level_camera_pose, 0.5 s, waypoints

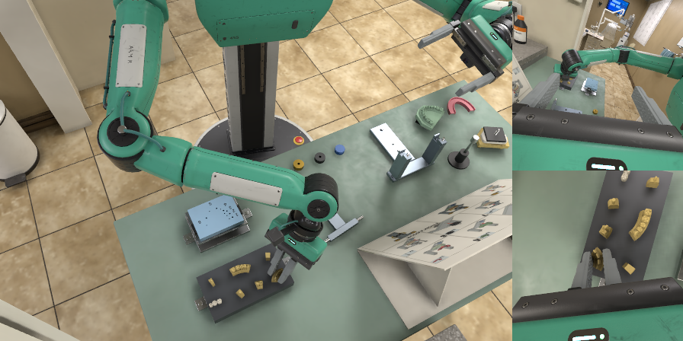R 48 858 282, -33 85 -41, -77 0 63, 17. L 360 568 593, -87 7 -48, -48 -20 85, 110. Base. Camera 899, 0 85 53, 100 0 0
R512714321467585459423500563017 L590642398413507452452480585110 B500500500

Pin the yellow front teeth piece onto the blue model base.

R510707322466584458422500563000 L590642398413507452451480585110
